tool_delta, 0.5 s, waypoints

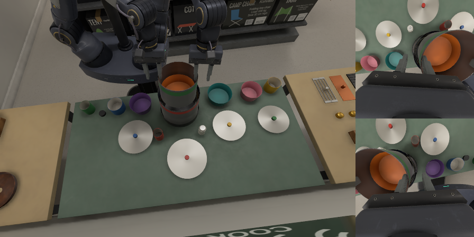R -117 532 420, 1 97 -25, -100 2 4, 39. L 73 533 408, -4 97 -24, -100 -2 8, 38. Base. Camera 831, -4 92 40, 100 4 0

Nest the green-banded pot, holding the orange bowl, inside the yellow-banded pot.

R479509598498490501497 L479493595503491499497 B500500499
